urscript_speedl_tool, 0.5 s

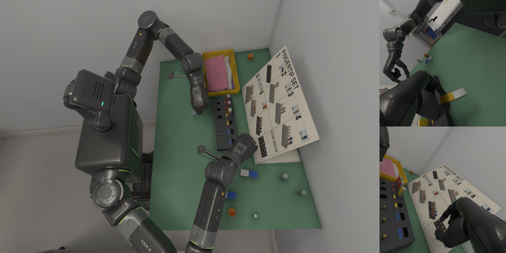R 117 715 268, 29 90 32, 60 -44 67, 9, tips 15 30 124, 15 64 125, 6 44 74, -10 40 66, -21 39 59. L -58 740 457, 12 99 0, -2 0 100, 7, tips 15 -30 124, 16 -60 126, 7 -45 63, -10 -42 56, -22 -42 51. Base. Camera 846, -13 89 45, 99 14 0

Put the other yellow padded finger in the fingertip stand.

speedl(in_tool([0.000, 0.000, 0.000, 0.00, 0.00, 0.00]), a=5) # right
rq_move(230) # right
set_thumb([0.000, 0.000, 0.000]) # right
set_index([0.000, 0.000, 0.000]) # right
set_middle([0.000, 0.000, 0.000]) # right
set_ring([0.000, 0.000, 0.000]) # right
set_little([0.000, 0.000, 0.000]) # right
speedl(in_tool([-0.052, -0.026, -0.021, 0.00, -0.61, 0.00]), a=5) # left
rq_move(255) # left
set_thumb([0.000, 0.000, 0.000]) # left
set_index([0.000, 0.000, 0.000]) # left
set_middle([0.000, 0.000, 0.000]) # left
set_ring([0.000, -0.002, 0.000]) # left
set_little([0.000, 0.000, 0.000]) # left
set_base([0.000, 0.000, 0.000])
